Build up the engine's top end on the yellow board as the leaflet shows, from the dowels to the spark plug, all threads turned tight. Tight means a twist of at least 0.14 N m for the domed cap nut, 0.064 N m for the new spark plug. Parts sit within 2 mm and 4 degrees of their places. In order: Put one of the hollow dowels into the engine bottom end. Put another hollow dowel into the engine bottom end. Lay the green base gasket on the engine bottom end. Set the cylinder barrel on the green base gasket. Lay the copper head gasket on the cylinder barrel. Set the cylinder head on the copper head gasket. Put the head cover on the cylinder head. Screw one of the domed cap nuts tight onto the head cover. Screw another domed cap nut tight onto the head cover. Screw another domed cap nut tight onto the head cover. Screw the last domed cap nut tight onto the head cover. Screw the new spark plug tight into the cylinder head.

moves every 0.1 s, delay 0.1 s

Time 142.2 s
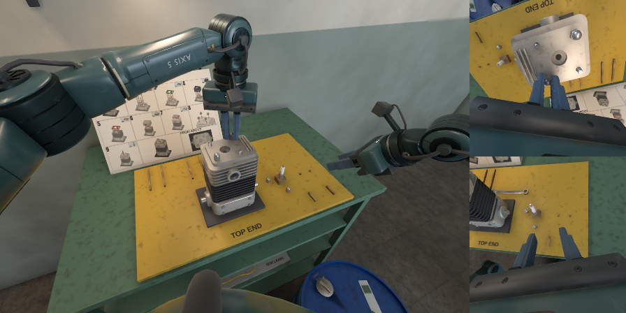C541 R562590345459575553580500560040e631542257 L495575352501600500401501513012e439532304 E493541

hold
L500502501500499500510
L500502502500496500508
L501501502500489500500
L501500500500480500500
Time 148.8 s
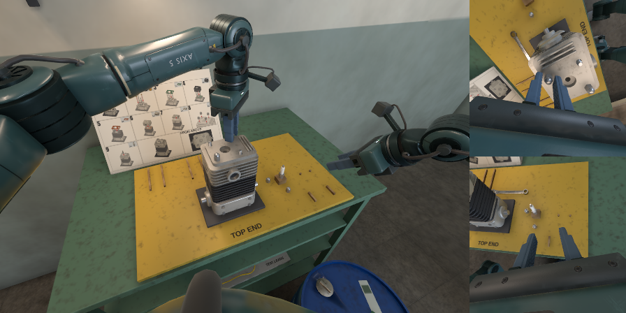C541 R562590345459575553580501560040e631542257 L495575352500600500476500403020e439531304 E493541

L500500500500446500500
L500500500500446500500
L500499500500446500500e500503500
L500499500500446500500
L500500500500446500500
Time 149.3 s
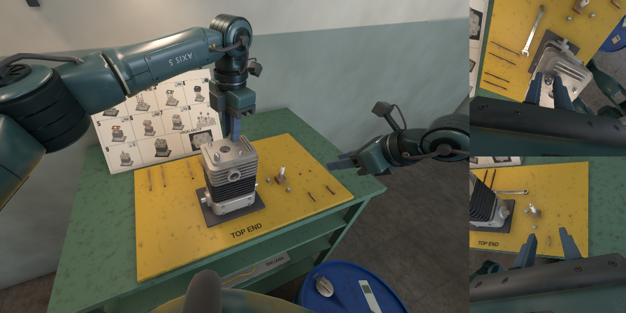C541 R562590345459575553580501560040e631542257 L495575352500600500567500426020e439531304 E493541

L500501500500446500500
L500500500501447500500
L500500500500447500500
L500500500500446500500
L500500500500446500500
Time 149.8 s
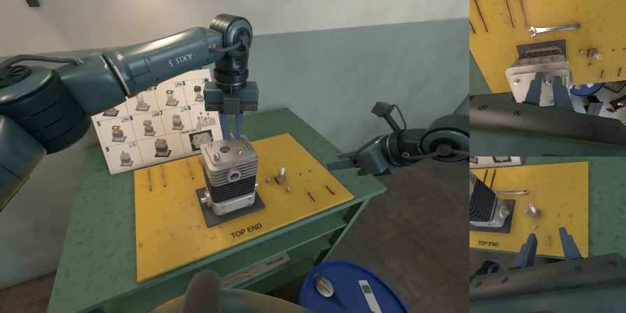C541 R562590345459575553580501560040e631542257 L495575353500600500599500514020e439531304 E493541

L500500500500449500487
L500500500500466500500
L500500500500486500500
L501500500500504500500
L501500500500518500500
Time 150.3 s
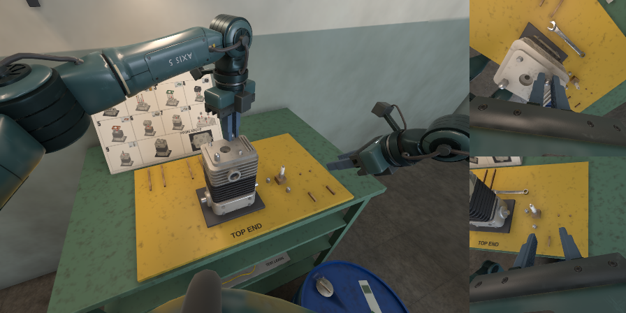C541 R562590345459575553580500560040e631542257 L495575352500600500567500574012e439530304 E493541

L501500500500534500500
L501500500500547500500
L500500500500553500500
L500500500500555500500
L500500500500555500500
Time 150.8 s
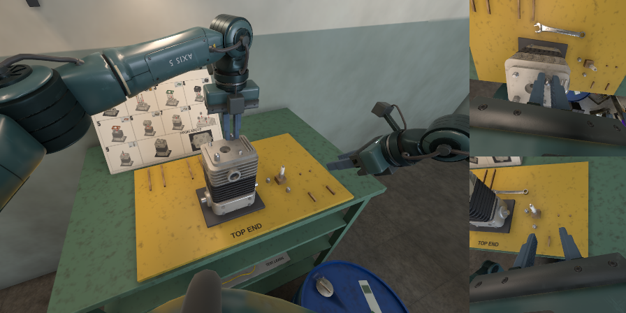C541 R562590345459575553580501560040e631542257 L495575352500600500598500520012e439531304 E493541

L500500500500555500500
L500500500500555500500
L500500500500555500500
L499500500500554500500
L499500500500554501500
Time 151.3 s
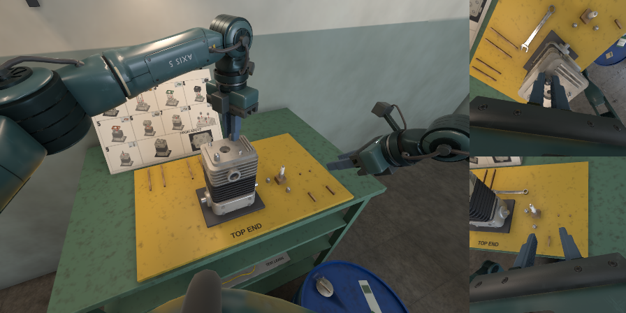C541 R562590345459575553580501560040e631542257 L495575352501600500569500428012e439531304 E493541

L499500500500555501500
L499500500500555501500
L499500501500555500500
L499500501500555500500
L499500501500554500500
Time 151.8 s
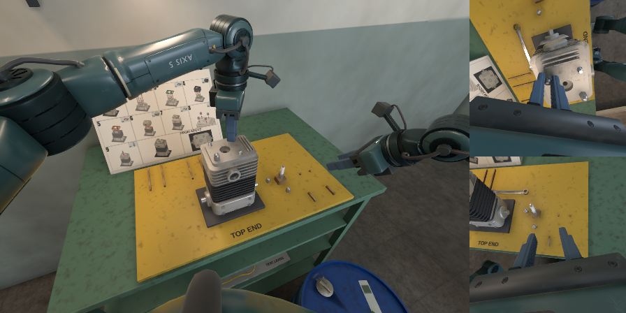C541 R562590345459575553580501560040e631542257 L495575352501600500478500403012e439531304 E493541

L499500501500554501500
L499500502500555501500
L499500502500555500500
L499500502500555500500
L500500502500551500500
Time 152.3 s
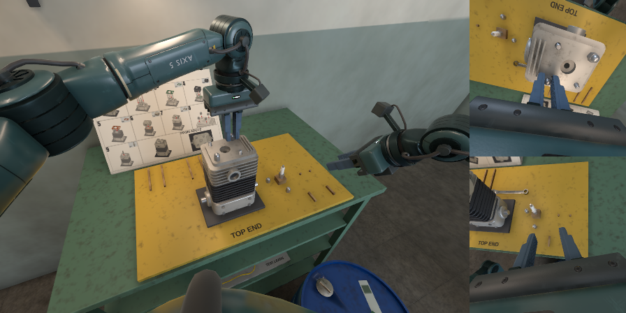C541 R562590345459575553580500560040e631542257 L495575352501600500406500466012e439532304 E493541

L500500502501532500500
L500500502501512500500
hold
hold
L500500502501498500510
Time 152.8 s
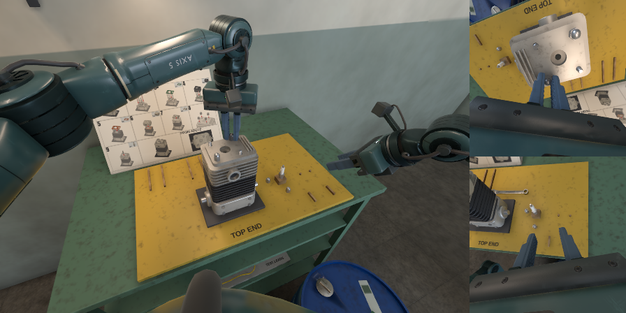C541 R562590345459575553580500560040e631542257 L495575352501600499401501514012e439532304 E493541

L500500502501495500508
L500500501500488500500
L501499500500479500500
L501499500500466500500
L500500500500454500500
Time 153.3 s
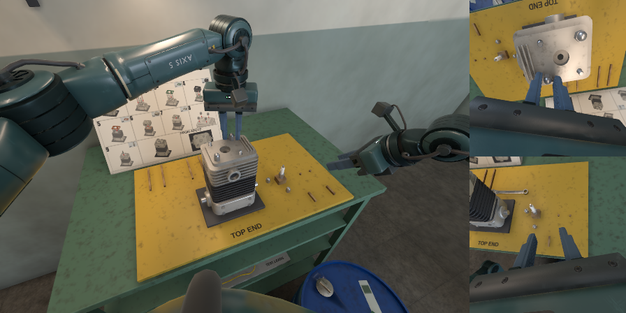C541 R562590345459575553580501560040e631542257 L495575352500600500400500497020e439532304 E493541

L500500500500447500500
L500500500501446500500
L500500500501446500500
L500500500500446500500
L500500500500446499500
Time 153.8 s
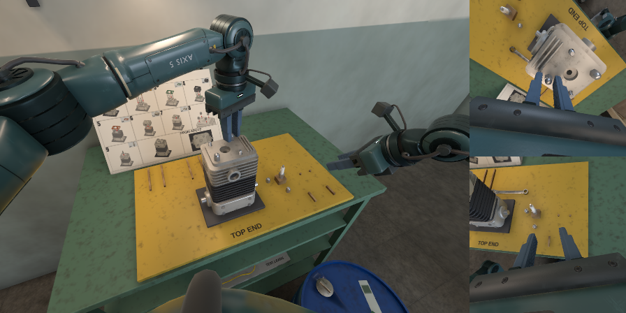C541 R562590345459575553580501560040e631542257 L495575352500600500441500419020e439531304 E493541

L500500500500446500500
L499500500500447500500
L500500500500446500500
L500500500500446500500
L500500500500446500500
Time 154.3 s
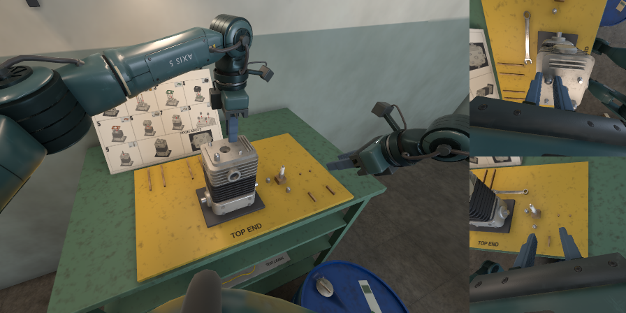C541 R562590345459575553580501560040e631542257 L495575352500600500534500406020e439531304 E493541

L500500500501447500500
L500500500501446500500
L500499500500446500500
L500499500500446500500
L500500500500447500500
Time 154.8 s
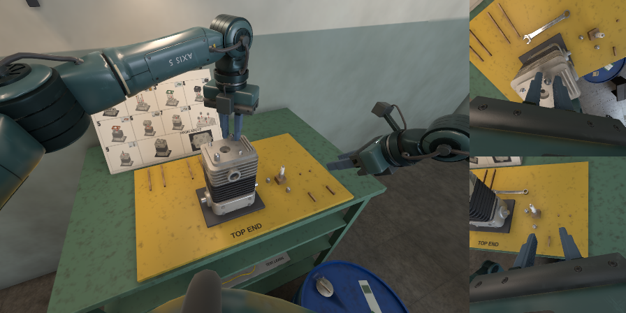C541 R562590345459575553580501560040e631542257 L495575352500600500597500476020e439530304 E493541

L500500500500447500500
L500500500500446500500
L500500500501449500487
L500500500501466500500
L500500500500486500500
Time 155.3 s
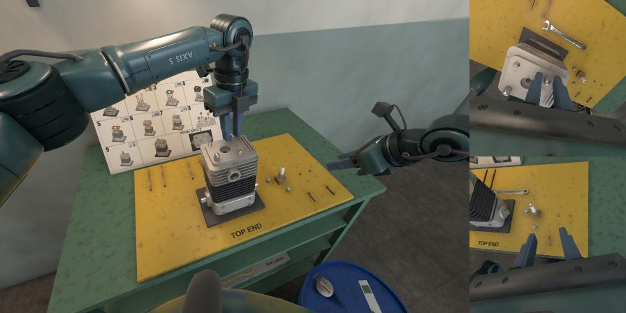C541 R562590345459575553580501560040e631542257 L495575352500600500576500565018e439529304 E493541

L501500500500504500500
L501500500500518500500
L501500500500534500500
L501500500499547500500
L501500500499554500500
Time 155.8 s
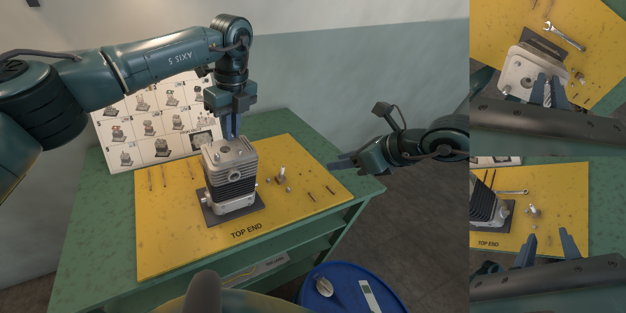C541 R562590345459575553580500560040e631542257 L495575352500600500583500555012e439529304 E493541

L500500500500555500500
L500500500500555500500
L500500500500555500500
L500500500500555500500
L499500500500554500500
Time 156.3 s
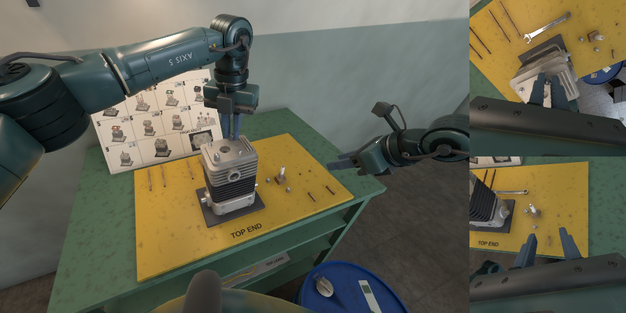C541 R562590345459575553580501560040e631542257 L495575352500600500592500461012e439530304 E493541

L499500500500554500500
L499500500500555501500
L499500500500555501500
L499500500500555501500
L499500501500555500500
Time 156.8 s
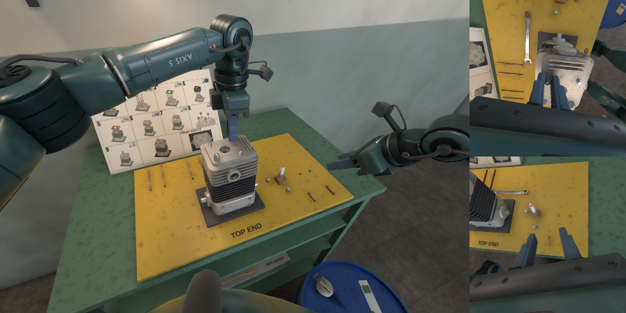C541 R562590345459575553580501560040e631542257 L495575352500600500517500401012e439531304 E493541

L499500501500554501500
L499500501500554501500
L499500501500554500500
L499500502500555500500
L499500502500555500500
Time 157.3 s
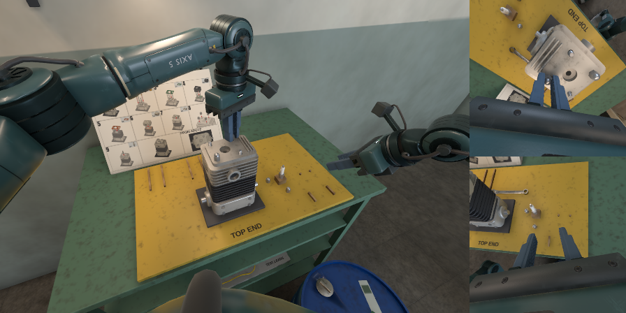C541 R562590345459575553580501560040e631542257 L495575352501600500427500432012e439531304 E493541

L499500502500555500500
L500500502500551500500
L500500502501532500500
L500500502501512500500
hold
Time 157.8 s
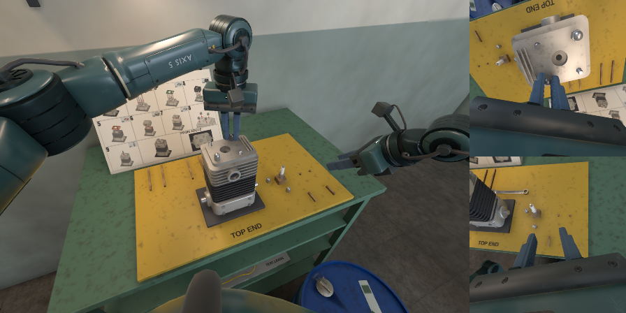C541 R562590345459575553580500560040e631542257 L495575352501600500401501512012e439532304 E493541

hold
L500500502501498500510
L500500502501495500508
L500500502500488500500
L501500500500479500500
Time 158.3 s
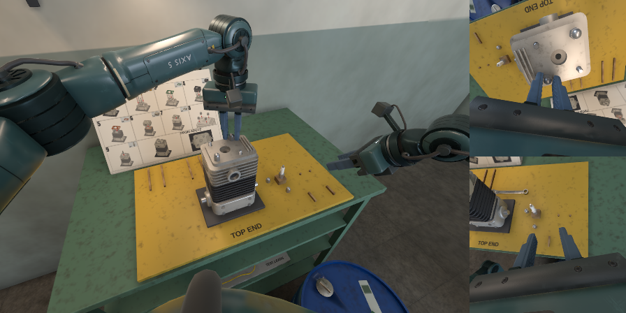C541 R562590345459575553580501560040e631542257 L495575352501600500401501511020e439532304 E493541

L501500500500466500500
L500500500500454500500
L500500500500447500500
L500500500500446500500
L500500500500446500500
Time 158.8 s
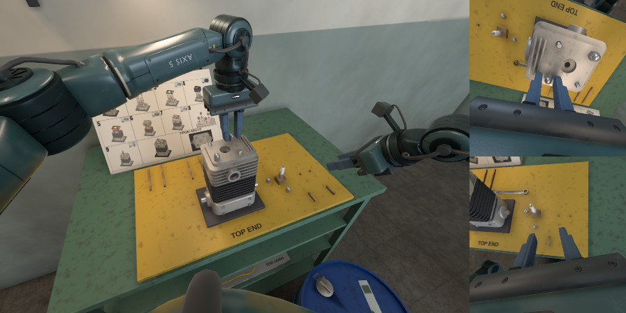C541 R562590345459575553580501560040e631542257 L495575352500600500415500448020e439531304 E493541

L500500500500446500500
L500500500501446500500e499503500
L500500500501447500500
L500500500500447500500
L500499500500446500500
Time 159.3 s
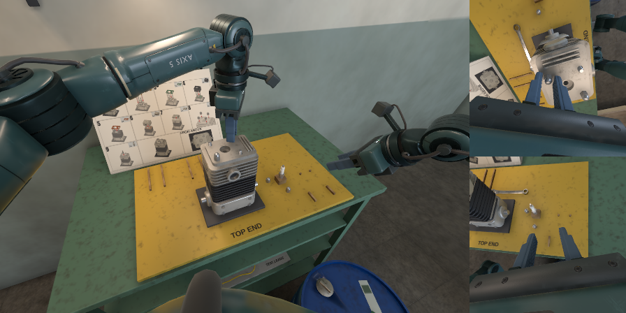C541 R562590345459575553580501560040e631542257 L495575352500600500495500400020e439531304 E493541

L500500500500446500500
L500500500500446500500
L500500500500446500500
L500500500500446500500
L500500500501446500500
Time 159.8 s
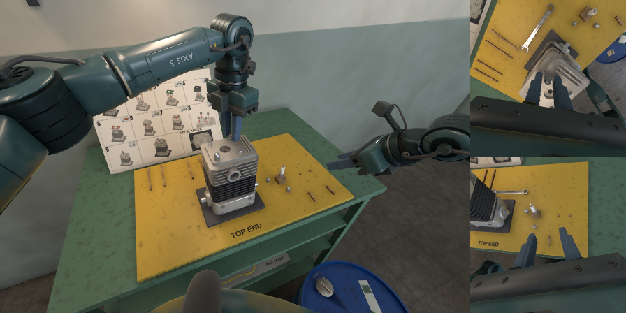C541 R562590345459575553580501560040e631542257 L495575352500600500580500441020e440531304 E493541

L500500500501447500500
L500500500500447499500
L500500500500446499500
L500500500500446500500
L500499500500450500487
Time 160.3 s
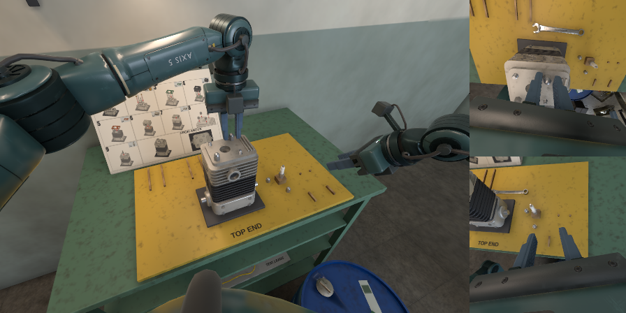C541 R562590345459575553580501560040e631542257 L495575352501600500594499533020e439530304 E493541

L500499500500466500500
hold
L500500500500504500500
L500500500500518500500
L500500500500534500500
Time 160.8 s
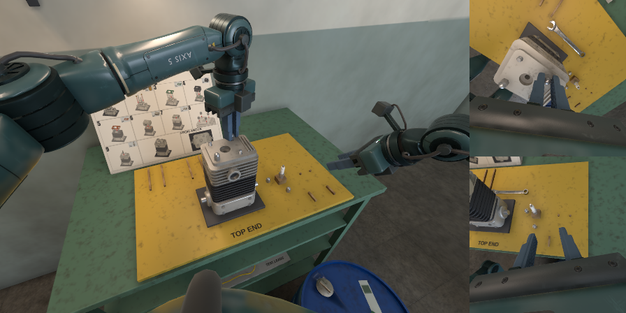C541 R562590345459575553580501560040e631542257 L495575352501600500569500572012e439530304 E493541

L500500500500547500500
L500500500500553500500
L500500500500555500500
L500500500500555500500
L500500500500555500500
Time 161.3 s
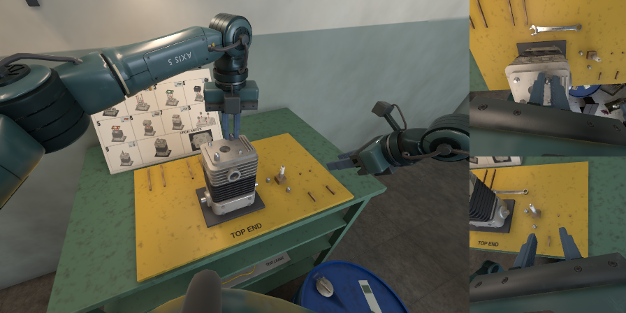C541 R562590345459575553580501560040e631542257 L495575352501600500600499500012e439530304 E493541

L500500500500555501500
L500500500500555501500
L500500500500554500500
L499500500500554500500
L499500500500555500500
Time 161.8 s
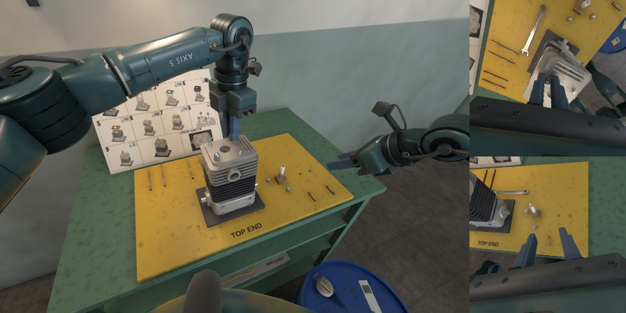C541 R562590345459575553580501560040e631542257 L495575352500600500554500416012e439531304 E493541

L499500501500555500500
L499500501500554500500
L499500501500555501500
L499500501500555501500
L499500501500555500500
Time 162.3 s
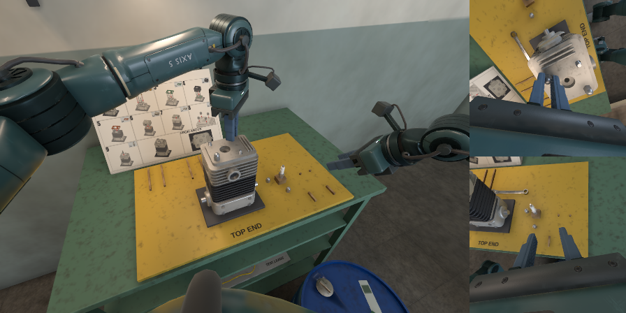C541 R562590345459575553580501560040e631542257 L495575352500600500459500409012e439531304 E493541

L499500501500555500500
L499500501500554500500
L500500501500554500500
L500500502500551501500
L500500502500533501500
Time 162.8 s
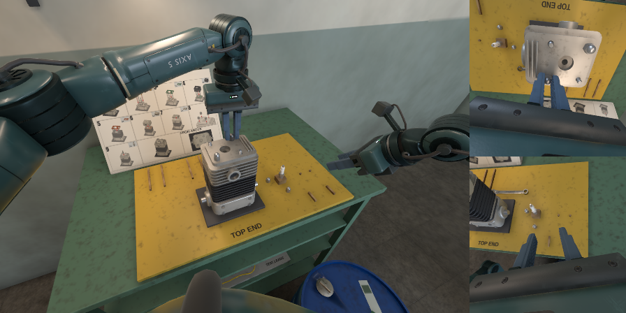C541 R562590345459575553580501560040e631542257 L495575352501600500401501485012e439532304 E493541

hold
L500500502501502500500
hold
hold
L500500502501497500510
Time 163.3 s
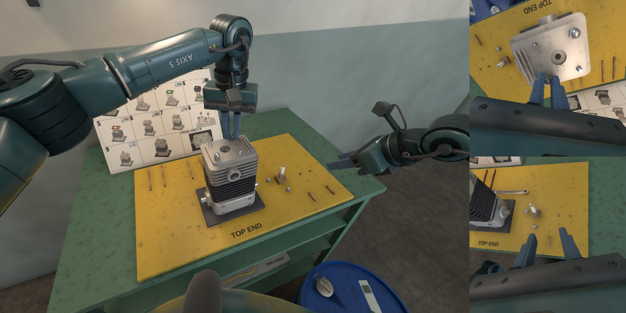C541 R562590345459575553580500560040e631542257 L495575352500600500401500515012e439532304 E493541

L500500502501494500508
L500500501501488500500
L500500500500480500500
L500500500500466500500
L501500500500453500500
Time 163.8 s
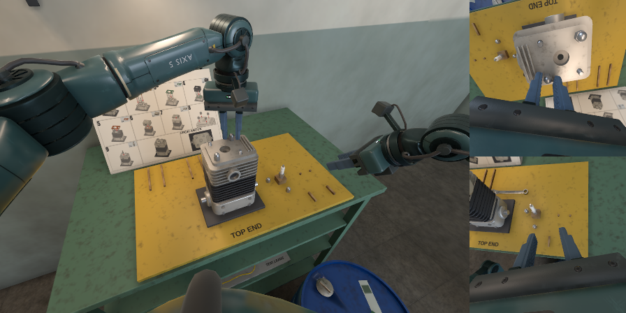C541 R562590345459575553580501560040e631542257 L495575352500600500400500497020e439532304 E493541

L501500500500447500500
L500500500501447499500
L499500500501447500500
L499500500500446500500
L501500500500446500500
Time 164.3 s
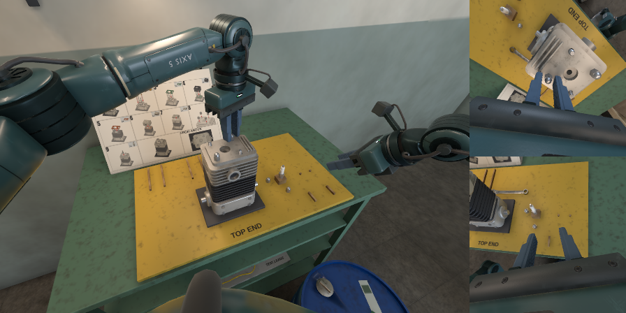C541 R562590345459575553580501560040e631542257 L495575352500600500441500420020e439531304 E493541

L501500500500446500500
L500500500500446499500
L499500500500446499500
L499500500500446500500
L500500500500446500500
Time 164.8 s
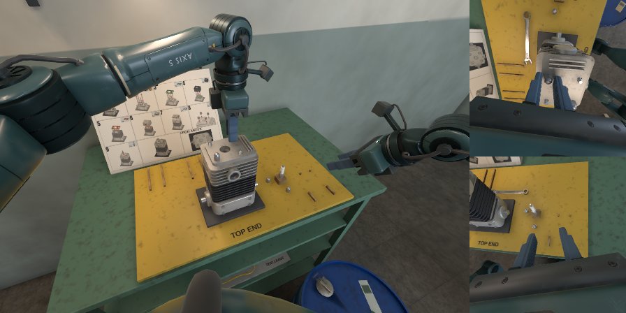C541 R562590345459575553580501560040e631542257 L495575352501600500534499406020e439531304 E493541

L501500500500446500500
L500499500500447500500
L500499500500447500500
L500500500501446500500
L500500500500446500500
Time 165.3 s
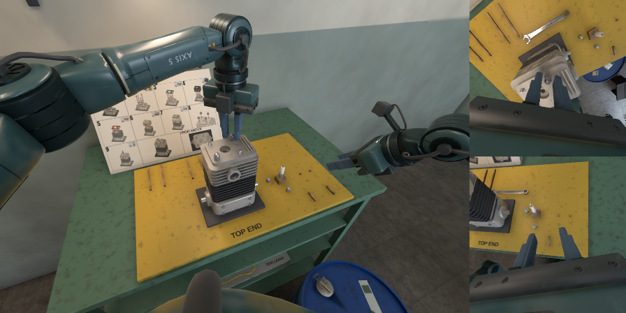C541 R562590345459575553580501560040e631542257 L495575352501600499597499475020e439530304 E493541

L500500500500446500500
L500500500500446500500
L500500499500450500487e499501500
L500500500500466500500
L500500500
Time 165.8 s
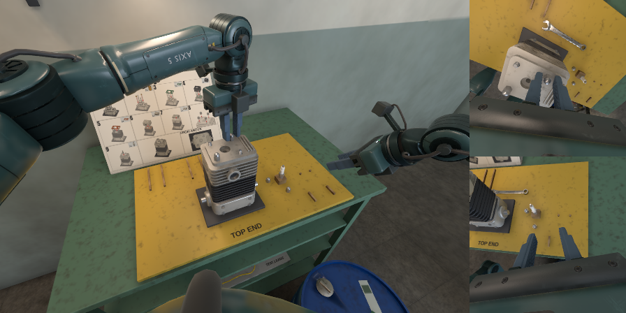C541 R562590345459575553580501560040e631542257 L495575352501600500576500565019e439529304 E493541

L501500500500504500500
L501500500500518500500
L500500500500534500500
L500500500500547500500
L500500500500554500500
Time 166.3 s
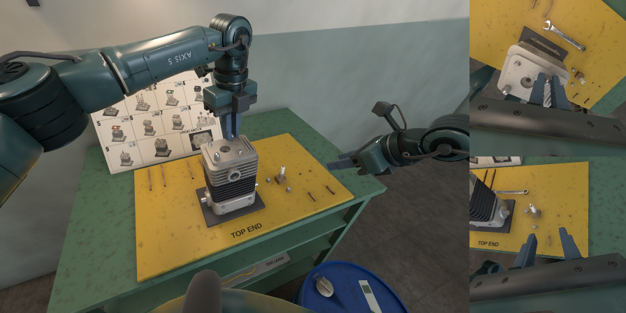C541 R562590345459575553580501560040e631542257 L495575352501600500588500547012e439530304 E493541

L500500500500555500500
L500500500500555500500
L500500500500554501500
L500500500500554501500
L500500500500555500500
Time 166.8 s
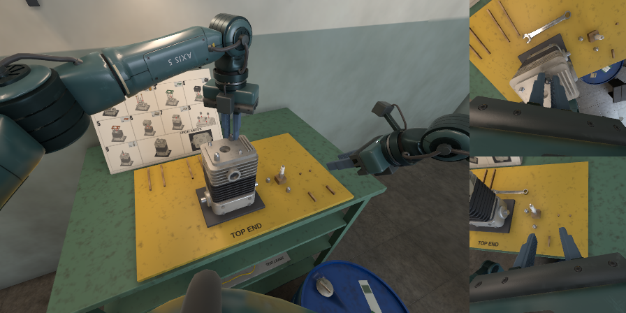C541 R562590345459575553580501560040e631542257 L495575352500600500592500461012e439530304 E493541

L500500500500555500500
L499500500500555500500
L499500500500555500500
L499500500500554501500
L499500501500554501500
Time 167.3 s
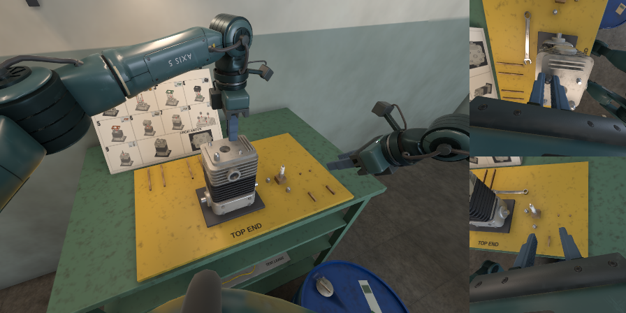C541 R561590345459575553580501560040e631542257 L495575352501600500517500401012e439531304 E493541

L499500501500555501500
L499500501500555500500
L499500501500555500500
L499500501500555501500
L499500501500555501500
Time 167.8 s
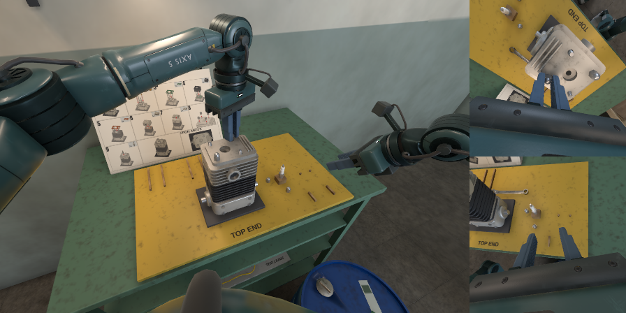C541 R562590345459575553580501560040e631542257 L495575352501600500421501439012e439531304 E493541

L500500501500555500500
L500500501500552500500
L500500501500534500500
L500500500500514500500
hold
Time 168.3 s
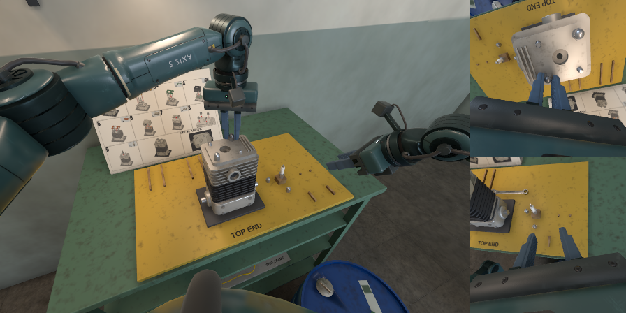C541 R562590345459575553580501560040e631542257 L495575353501600500401501513013e439532304 E493541

hold
R494495502498496498488 L500500500500501500510
R487490505495493495500 L500498499
R479491509492490493500 L499488498499498500500
R474495511491488492500e485502545 L497478497498495500516
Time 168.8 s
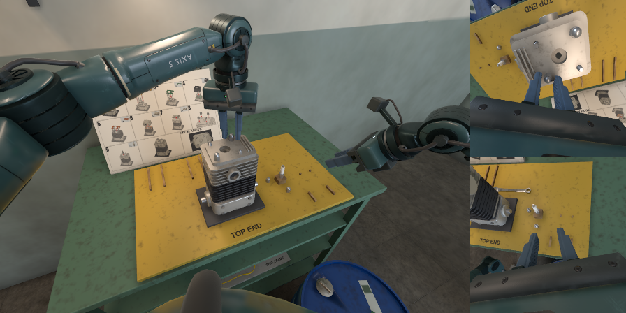C541 R559588346459578548576500564028e630543262 L495574352501600500401501514023e439532304 E493541

R471500512491487491500e480499549 L492473491496488501500
R471505513492487491500 L486474484494480501500
R471509513493487490500 L480476478493474500500e476480494
R472511513493487490500 L477476474492471498500e468475492
R473513512493487490500 L476477472491471497500e464477489
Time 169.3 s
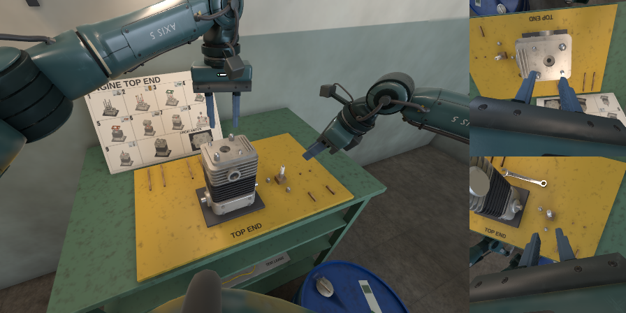C541 R544589352464590526559500580028e618544286 L490562346501600492401500487039e434524302 E493541

R474516512494488489500 L476479472490471497500e462483486
R476519512495488489500 L476480472491470496500e460487485
R478522511495487489500 L476480472492470495500
R480524510495487489500 L476480471492470494500
R484527509496488488500 L477481472493471493500
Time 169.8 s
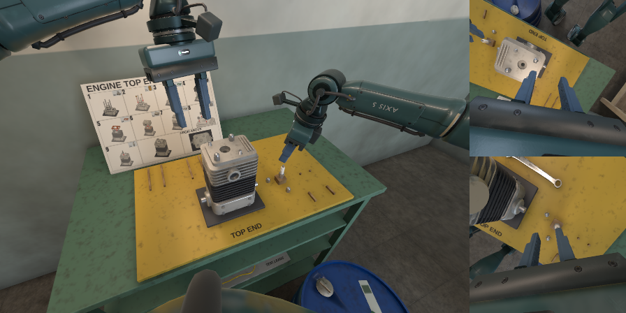C541 R531598358479597509539500592028e600545304 L477551331516597482422501438039e413516295 E493541

R488529507497488488500 L477482473494471492500
R492529504498488489500 L477481473495471492500
R496524503498490491500 L476482473495470492500e456499462
R499517501499494494500 L476482474496470491500e459504461
R500509500500497497500 L476483475498471491500
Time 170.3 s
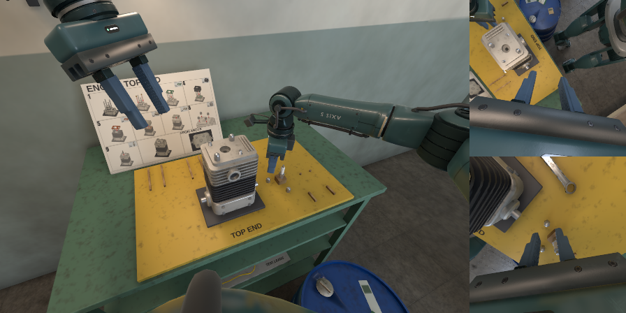C541 R525612361498600500518500598028e584548313 L465541316538591487465501406039e390515279 E493541

L475483475499471491500
L475484475499471491500
L474485475500471491500
L473487476501471491500
L473488477502472491500
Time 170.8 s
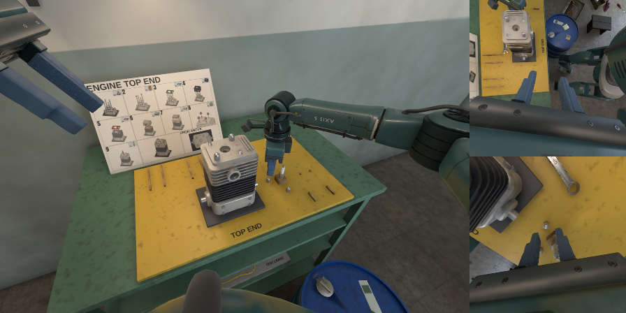C541 R525614361500600500515500599028e583549314 L452532303554583511518501402039e372521254 E493541

L476493480503475492500
L480498483503479494500
L486501488502485496500
L490502493501490498500
L495502497500495499500
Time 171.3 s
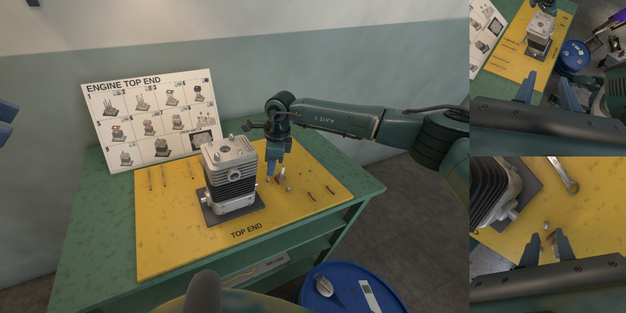C541 R525614361500600500515500599028e583549314 L440529293554575538557500418039e364530231 E493541

hold
L500500500500500500500
hold
R500502500500501500497
R500510500499504500500
R500518499499507500500
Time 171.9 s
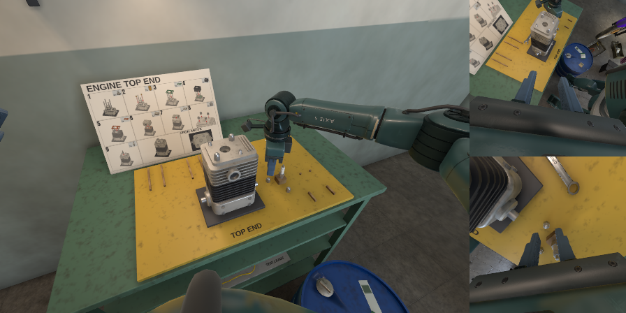C541 R525614361500600500516500599025e583549314 L439530292553574541561500421039e364532229 E493541

R499522499500507499500
R500520499500505499500
R500516500
R500513500
R499507500
